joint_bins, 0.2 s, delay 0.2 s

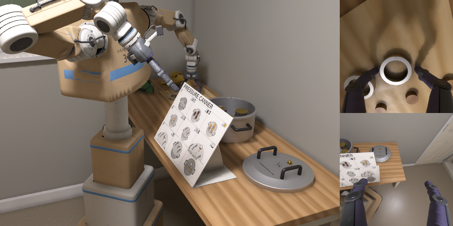R joints 17 107 24 141 -65 17 -143, 344 -337 467, 62 26 -74, 47 -88 9, 126, tips 0 -74 146, 0 74 147. L joints 61 80 -132 56 -21 26 -79, 141 708 27, 0 0 -100, 97 24 0, 81, tips 0 49 146, 0 -48 147. Torso joints 657. Base. Camera 646 -1271 801, -28 87 -40, 95 31 1

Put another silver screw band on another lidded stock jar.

128 128 128 128 128 128 128 255 128 128 128 128 128 128 128 129 128 129 128 128 128 157 128 125 128 128 130 128 128 128 128 128
